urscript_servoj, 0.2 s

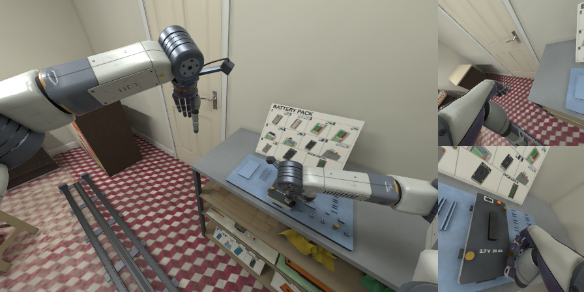R joints 67 72 -83 128 50 -109 134, 410 -388 42, -1 1 -100, 17 -99 -1, 5, tips 15 32 107, 18 59 108, 7 45 62, -10 43 56, -22 42 51. L joints 112 11 -83 82 -106 91 -110, 589 -40 341, 0 0 -100, -100 0 0, 96, tips 15 12 123, 21 -106 124, 4 -106 125, -13 -107 122, -28 -104 102. Torso joints 680. Base. Camera 136 -20 557, 79 -18 -58, -23 -97 0
servoj([1.1754, 1.2537, -1.4528, 2.2259, 0.8701, -1.9029, 2.3330]) # right
rq_move(241) # right
set_thumb([0.015, 0.032, 0.107]) # right
set_index([0.018, 0.059, 0.108]) # right
set_middle([0.007, 0.045, 0.062]) # right
set_ring([-0.010, 0.043, 0.056]) # right
set_little([-0.022, 0.042, 0.051]) # right
servoj([1.9466, 0.1875, -1.4517, 1.4239, -1.8427, 1.5969, -1.9247]) # left
rq_move(0) # left
set_thumb([0.015, 0.012, 0.123]) # left
set_index([0.021, -0.106, 0.124]) # left
set_middle([0.004, -0.106, 0.125]) # left
set_ring([-0.013, -0.107, 0.122]) # left
set_little([-0.028, -0.104, 0.102]) # left
set_torso([0.680])
set_base([0.000, 0.000, 0.0000])

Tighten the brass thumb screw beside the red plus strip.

servoj([1.1571, 1.3978, -1.4797, 2.3246, 0.7075, -1.6302, 1.9564]) # right
rq_move(230) # right
set_thumb([0.016, 0.030, 0.107]) # right
set_index([0.018, 0.063, 0.108]) # right
set_middle([0.007, 0.044, 0.065]) # right
set_ring([-0.010, 0.042, 0.058]) # right
set_little([-0.022, 0.041, 0.052]) # right
servoj([1.9473, 0.1867, -1.4517, 1.4245, -1.8428, 1.5977, -1.9235]) # left
set_base([0.000, 0.000, -0.0002])
